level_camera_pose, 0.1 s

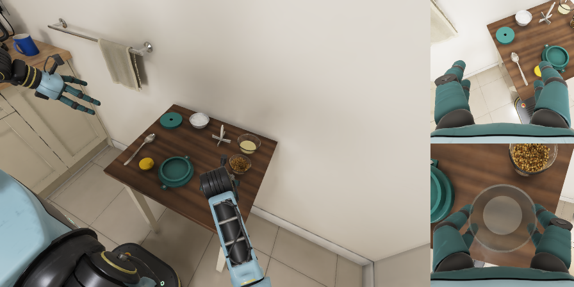R 38 617 346, 9 88 46, 98 0 -21, 89, tips 19 -51 131, 19 54 131, -19 52 132, -19 -51 132. L -420 416 563, 51 73 45, 63 3 -78, 112, tips 19 66 131, 19 -66 131, -19 -66 131, -19 66 131. Base. Camera 679, 3 75 66, 100 -3 0
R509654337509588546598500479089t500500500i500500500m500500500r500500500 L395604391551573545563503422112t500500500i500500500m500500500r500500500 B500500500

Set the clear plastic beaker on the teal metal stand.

R508651338509588547598500481074t500523500i500462498m500462497r500536497
